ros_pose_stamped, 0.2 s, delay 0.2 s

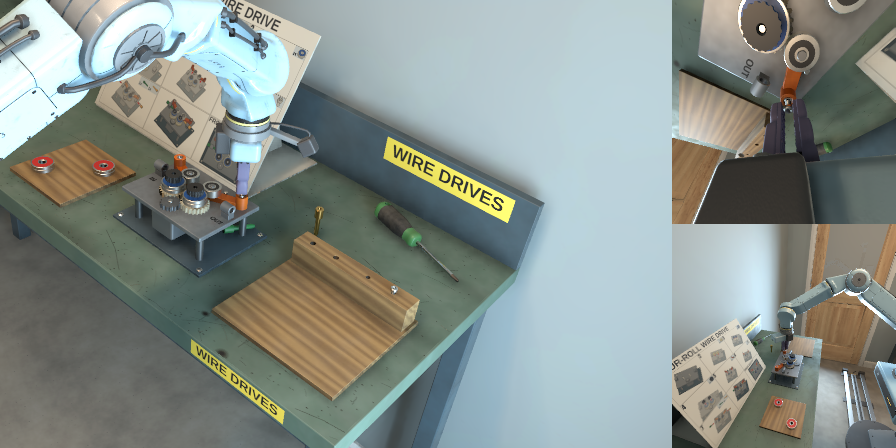R 675 -6 100, -1 0 -100, 70 71 -1, 9. Base. Camera -2 -619 707, 68 44 -59, 62 -77 14
pose: {position: {x: 0.6748, y: -0.0059, z: 0.0996}, orientation: {x: -0.378, y: -0.926, z: 0.002, w: 0.004}}
gripper: {position: 0.0094}
base: {forward: 0.0000, left: 0.0000, turn_left: 0.000}

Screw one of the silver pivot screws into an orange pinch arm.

pose: {position: {x: 0.6749, y: -0.0060, z: 0.0961}, orientation: {x: -0.378, y: -0.926, z: 0.002, w: 0.004}}
gripper: {position: 0.0000}
